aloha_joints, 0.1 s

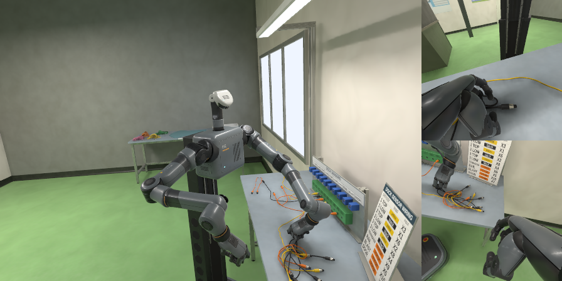R joints -14 71 10 107 91 -75 -7, 421 -451 193, -37 17 -91, 89 34 -30, 12, tips 17 26 108, 26 66 109, 6 44 75, -13 41 67. L joints 59 10 -67 49 87 -96 -82, 489 39 45, -13 44 -89, 75 63 20, 12, tips 17 -26 107, 26 -66 109, 6 -44 75, -13 -41 67. Torso joints 811. Base. Camera 946 -1154 849, -62 75 -22, 78 62 -9
[1.024, 0.168, -1.176, 0.863, 1.519, -1.674, -1.438, 0.13, 0.017, -0.026, 0.107, 0.026, -0.066, 0.109, 0.006, -0.044, 0.075, -0.013, -0.041, 0.067, -0.245, 1.248, 0.182, 1.860, 1.581, -1.309, -0.118, 0.12, 0.017, 0.026, 0.108, 0.026, 0.066, 0.109, 0.006, 0.044, 0.075, -0.013, 0.041, 0.067, 0.811, 0.000, 0.000, 0.000]

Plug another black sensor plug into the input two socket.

[1.022, 0.165, -1.174, 0.847, 1.515, -1.662, -1.446, 0.13, 0.018, -0.026, 0.107, 0.026, -0.066, 0.109, 0.006, -0.044, 0.075, -0.013, -0.040, 0.066, -0.246, 1.248, 0.183, 1.861, 1.581, -1.309, -0.118, 0.13, 0.017, 0.026, 0.107, 0.026, 0.066, 0.109, 0.006, 0.043, 0.074, -0.013, 0.041, 0.067, 0.811, 0.000, 0.000, 0.000]
